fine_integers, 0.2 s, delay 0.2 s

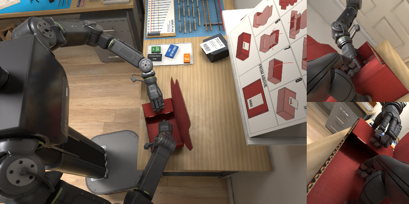R 410 -31 814, 1 1 -100, 14 99 1, 60, tips 12 1 104, 18 74 105, 3 75 105, -10 77 102, -23 78 91. L 394 95 857, 3 -41 -91, -10 90 -41, 53, tips 12 -8 104, 17 -73 105, 3 -75 105, -10 -72 102, -23 -72 92. Base. Camera 409 -300 1723, -2 44 -90, 98 -16 -10
40986,-3061,81409,2181,31282,155,6041,1230,138,10392,1756,7418,10518,315,7461,10463,-1035,7686,10231,-2315,7809,9061,39392,9528,85734,-1654,30566,-6642,5330,1243,-835,10411,1747,-7304,10507,321,-7544,10470,-1043,-7151,10232,-2336,-7188,9206,0,0,0

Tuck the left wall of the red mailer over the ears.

40872,-3285,80272,2174,31343,30,6011,1235,276,10420,1753,7535,10533,311,7553,10565,-1032,7724,10172,-2310,7829,9066,39427,9778,84442,-1684,31091,-4181,3861,1349,-1761,10416,1742,-6609,10506,322,-7023,10471,-1043,-7123,10233,-2328,-6921,9207,1,4,3
